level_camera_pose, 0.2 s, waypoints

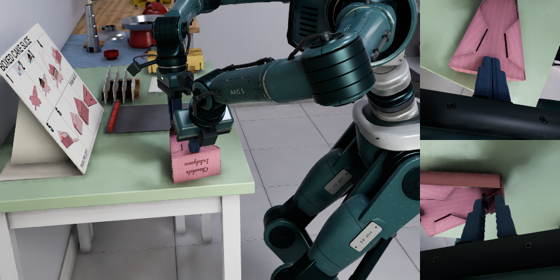R -95 470 1215, 2 100 -7, -35 7 94, 15. L -51 479 1096, -22 78 59, 94 0 35, 0. Base. Camera 555, -1 39 92, 100 4 0
R476617554502600493465507594015 L487620524478578559594500535000 B500500500

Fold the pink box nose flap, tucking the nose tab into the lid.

R476618553500600498465502594012 L487620524478578558594500535005
